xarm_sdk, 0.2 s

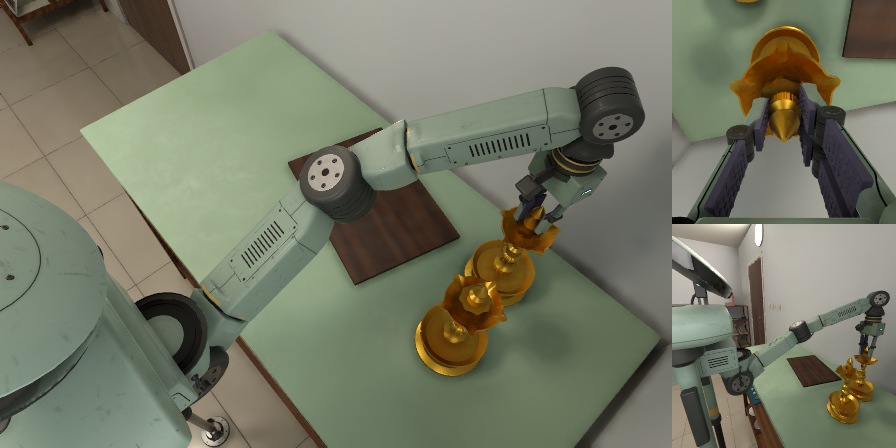R 798 -214 244, 0 -1 -100, 24 97 -1, 25. Base. Camera 278 -312 901, 34 40 -85, 75 -66 -1
arm.set_servo_cartesian([798.2, -213.6, 243.6, -179.4, 0.0, 166.1])
arm.set_gripper_position(175)
base.move(0.0, 0.0, 0.0)

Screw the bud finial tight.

arm.set_servo_cartesian([798.2, -213.6, 243.6, -179.4, 0.0, 165.8])
arm.set_gripper_position(1)
base.move(-0.2, 0.1, 0.0)
